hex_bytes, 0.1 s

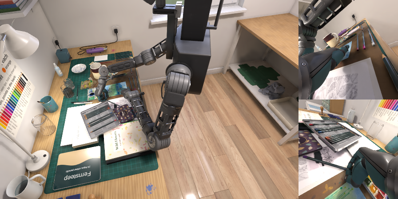R -380 928 831, 21 97 -16, -62 0 -79, 0, tips 16 35 107, 19 53 109, 6 45 63, -10 43 56. L -217 952 874, -14 97 21, 55 26 -80, 21, tips 55 -104 75, 24 -134 108, 5 -146 109, -16 -135 107. Base. Camera 1678, -3 75 67, 100 5 0

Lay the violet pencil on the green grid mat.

800800800800800800F588017E18037F381D805800800800800800800800800800800800800EFE800800800800800800800800800800800800800800800
